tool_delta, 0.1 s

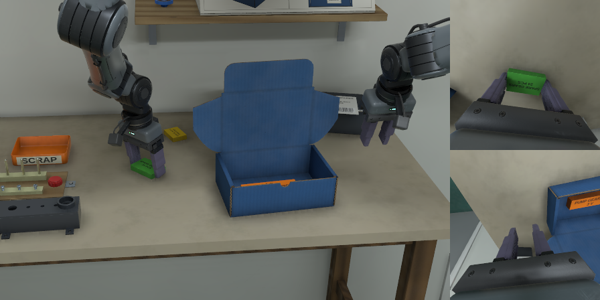R 329 595 1191, -7 94 34, -98 0 -21, 32. L -169 731 1293, 11 98 14, -78 0 63, 70. Base. Camera 746, 1 47 88, 100 -2 0

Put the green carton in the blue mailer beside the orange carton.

R500500500 L500499498500500499497 B500500500
